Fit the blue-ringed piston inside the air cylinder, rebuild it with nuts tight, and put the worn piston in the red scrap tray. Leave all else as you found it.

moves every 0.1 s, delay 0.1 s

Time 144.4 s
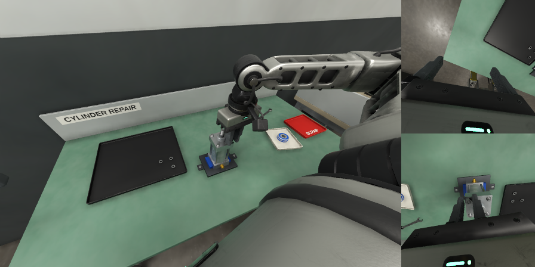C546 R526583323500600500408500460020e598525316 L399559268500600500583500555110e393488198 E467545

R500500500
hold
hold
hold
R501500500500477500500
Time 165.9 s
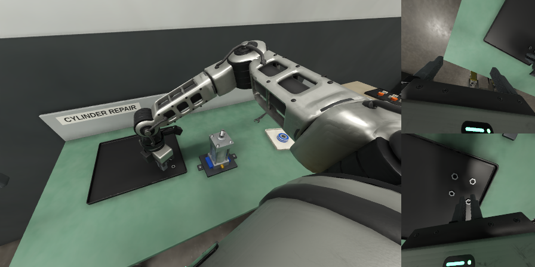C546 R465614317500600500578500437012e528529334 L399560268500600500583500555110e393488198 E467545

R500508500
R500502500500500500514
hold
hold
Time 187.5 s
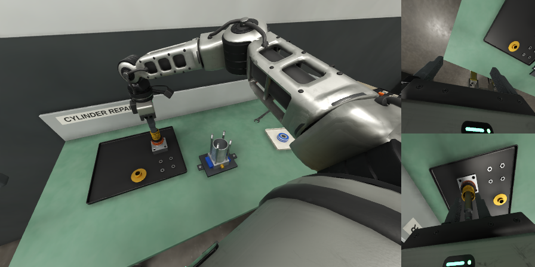C546 R454589345500600500536500407033e524518332 L399559268500600500583500555110e393488198 E467545

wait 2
R501487500
R500473500
R500465500
R500466499
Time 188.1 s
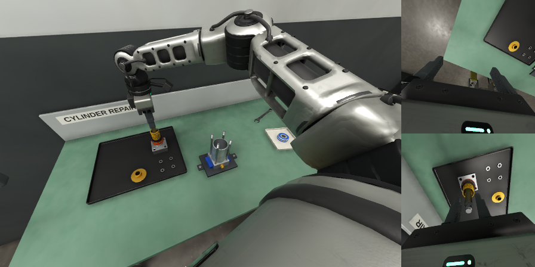C546 R454584345500600500536500407033e524516332 L399559268500600500583500555110e393488198 E467545

R500468499
R500471498501501501500
R500481496502508504500
R500491495504517507531
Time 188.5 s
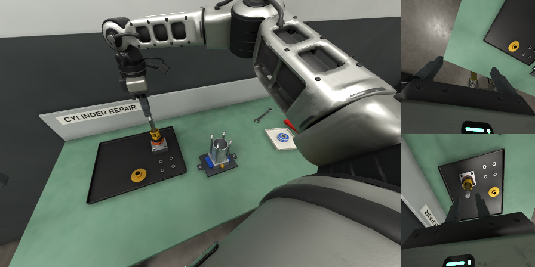C546 R454569345498600501534502406033e525510330 L399559268500600500583500555110e393488198 E467545

R499498495507526512500
R499501495509532515500e523486500
R499504494509534516500e519485498
R499505493509535517500
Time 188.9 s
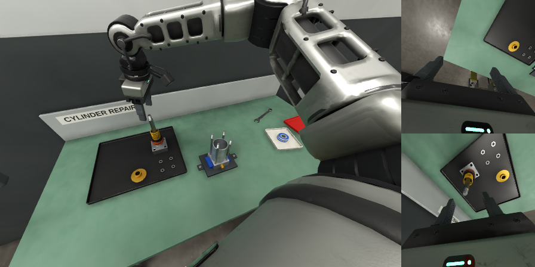C546 R454568343483597516493515401064e534505331 L399559268500600500583500555110e393488198 E467545

R500507493509536517500
R501507493509536517500
R502508494509536517500
R502509495509536517500
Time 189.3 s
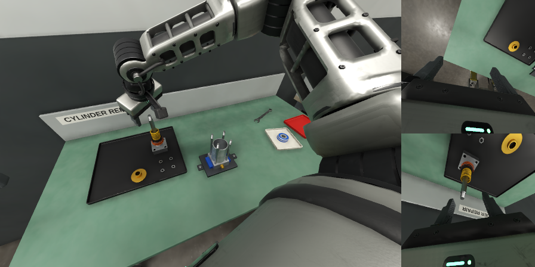C546 R454571340474589537447519417064e536500329 L399559268500600500583500555110e393488198 E467545

R502510496509536517500
R503512496509535516500
R504515496508531515500
R503518496506525512500e472513496
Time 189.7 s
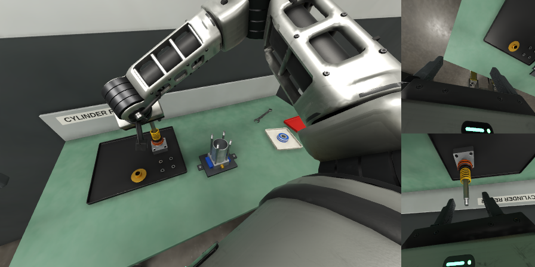C546 R456576337481575563408508463064e527500327 L399559268500600500583500555110e393488198 E467545

R502527495503515507500e476516497
R502534495e482520500
R502535497e487521502
R500529498500500500500
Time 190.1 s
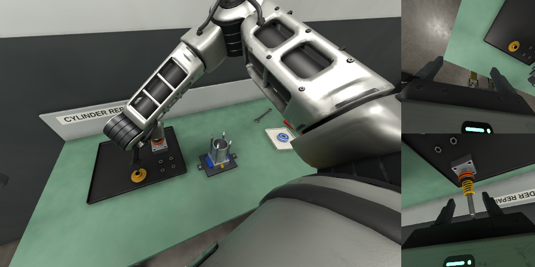C546 R456586336487571569402500480064e517507326 L399559268500600500583500555110e393488198 E467545

R500517498
R500506500
hold
hold
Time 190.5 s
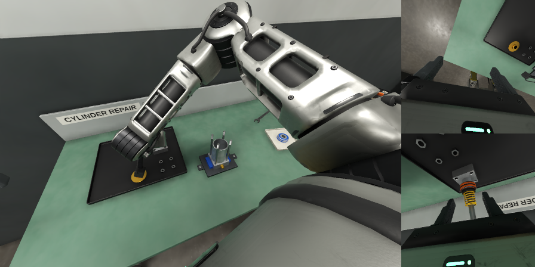C546 R456595335487571569402500480064e514513327 L399560268500600500583500555110e393488198 E467545

hold
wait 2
R498506510
R496512520
R496514523
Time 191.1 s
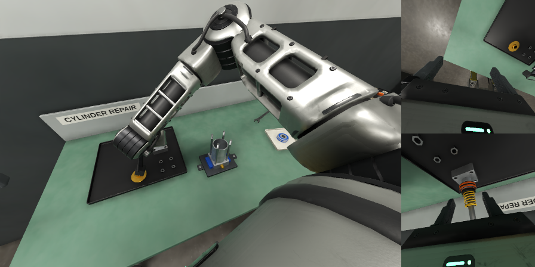C546 R456596338487571569402501481064e514514327 L399560268500600500583500555110e393488198 E467545

R496513521
R497510516
R497507512
R499504507
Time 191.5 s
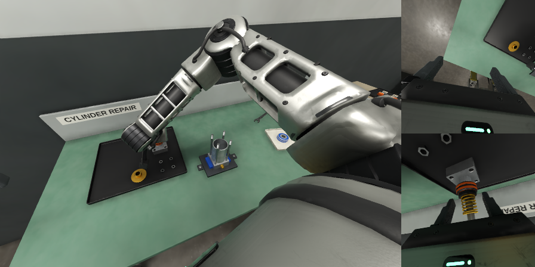C546 R454601346487571569402501480064e515518328 L399560268500600500583500555110e393488198 E467545

hold
hold
R500500499500500500460
R500500500500500500460
R500500500500500500460
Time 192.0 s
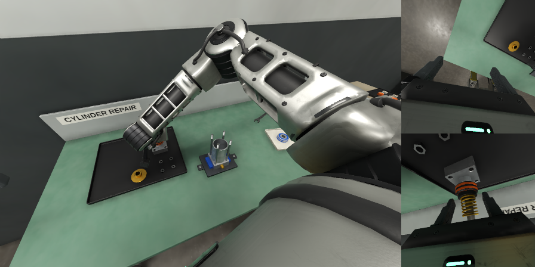C546 R454602347487571569402501480064e515519329 L399560268500600500583500555110e393488198 E467545

R500500500500500500460
hold
hold
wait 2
R500487500
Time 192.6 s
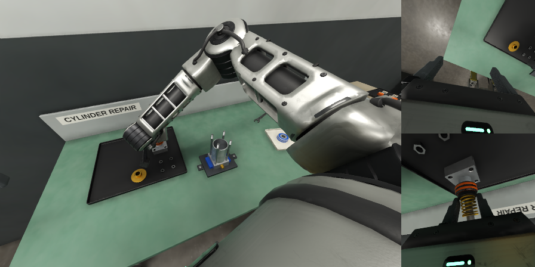C546 R454602347487571569402500480040e515519329 L399560268500600500583500555110e393488198 E467545

R500473500
R500466500
R500466499
R499465500
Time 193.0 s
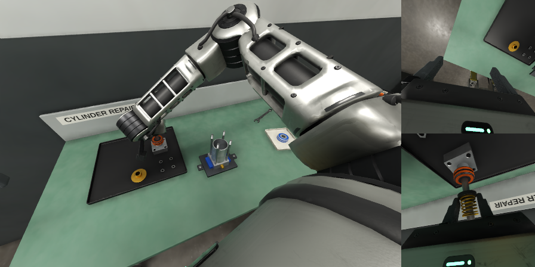C546 R454591347486571569402500480040e518513329 L399560268500600500583500555110e393488198 E467545

R499465500
R500465500
R500466500
R500467500
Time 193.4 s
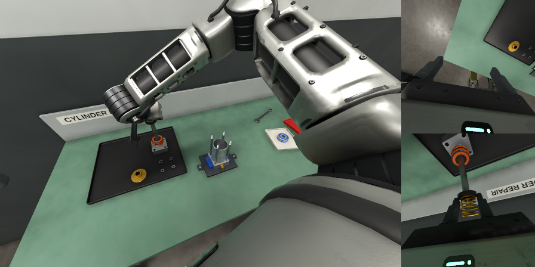C546 R454576347486571569402500480040e523505328 L399560268500600500583500555110e393488198 E467545

R498469499e505484494
R491479497e496489493
R483493494e485497493
R474510492
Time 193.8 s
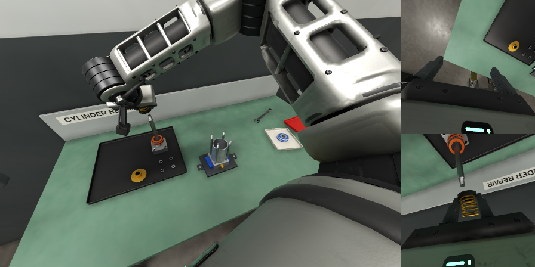C546 R451565346487571569402500481039e524499326 L399559268500600500583500555110e393488198 E467545

R468524490
R466538489
R468548489
R471554490
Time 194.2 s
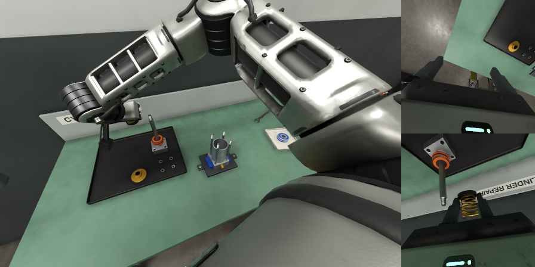C546 R438577342487571569402501481039e511506322 L399559268500600500583500555110e393488198 E467545

R474557492e467539486
R477556493
R480552493e478545486
R487544495e488543491 Le499502500
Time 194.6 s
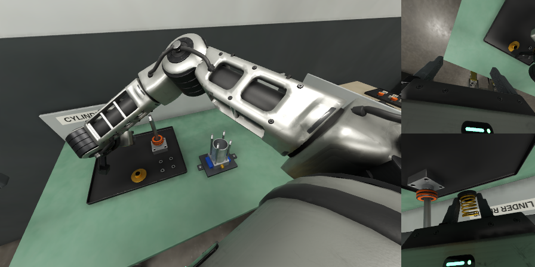C546 R427601338487571569402501481039e496523316 L399559268500600500583500555110e393488198 E467545

R494536498e496538495
R499526500e500530498
R500519500
R500509501
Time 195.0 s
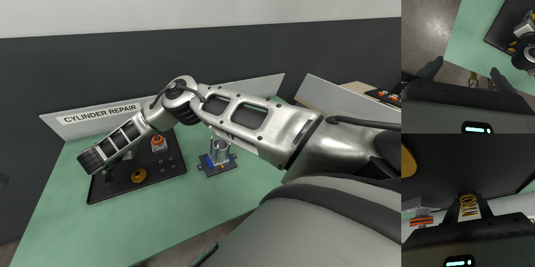C546 R425615337487571569402501481039e493539313 L399559268500600500583500555110e393488198 E467545

R500503500500500501524
hold
R501500500500500500500
hold
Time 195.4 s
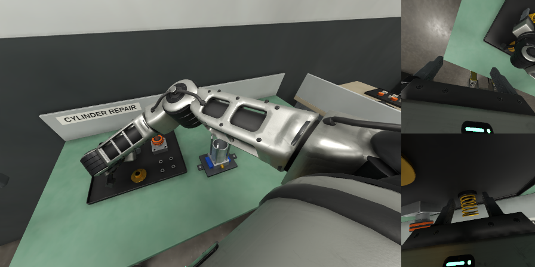C546 R425617337486571569402500481063e493541313 L399560268500600500583500555110e393488198 E467545

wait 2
R501489491
R503479483
R509474482
R516475486500500500507
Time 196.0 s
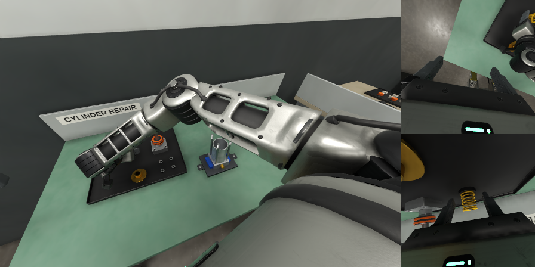C546 R425612334486571569402500480063e494538314 L399560268500600500583500555110e393488198 E467545

R529479495
R541485504
R548488510
R549490512e535481521
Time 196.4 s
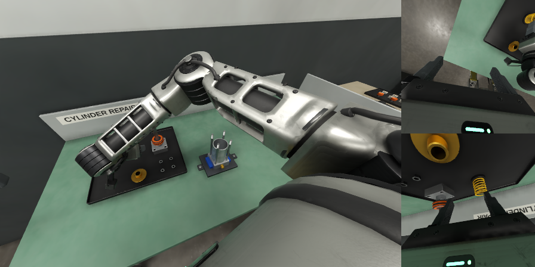C546 R437603331486571569402500480070e502529322 L399560268500600500583500555110e393488198 E467545

R542492510e531485516
R531494507e526490512
R517497504
R506499502
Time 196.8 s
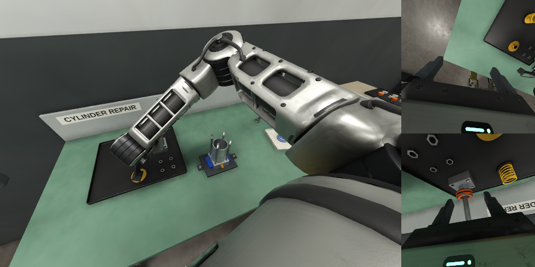C546 R453599335486571569402499480070e515523329 L399559268500600500583500555110e393488198 E467545

hold
hold
hold
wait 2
R498506511
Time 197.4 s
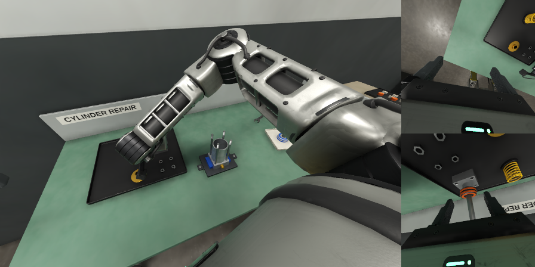C546 R456599336486571569402500480070e517523330 L399559268500600500583500555110e393488198 E467545

R496513521
R496515524
R496513521
R497510517
